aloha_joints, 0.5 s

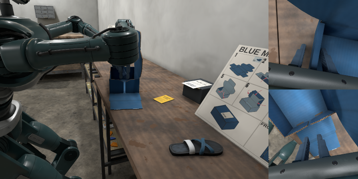R joints 96 28 -85 100 96 -97 13, 439 -77 103, 1 0 -100, 86 -51 1, 20. L joints 107 40 -118 105 75 -56 53, 534 158 24, 43 -8 -90, -31 -95 -6, 38. Torso joints 307. Base. Camera 181 -793 339, 37 85 -37, 92 -39 2
[1.870, 0.694, -2.058, 1.841, 1.308, -0.976, 0.924, 0.34, 1.677, 0.481, -1.485, 1.745, 1.680, -1.690, 0.234, 0.18, 0.307, 0.000, 0.000, 0.000]

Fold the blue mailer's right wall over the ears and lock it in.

[1.853, 0.697, -2.070, 1.847, 1.265, -0.954, 0.953, 0.34, 1.697, 0.755, -1.517, 1.936, 1.710, -1.689, 1.044, 0.00, 0.306, 0.000, 0.000, 0.000]
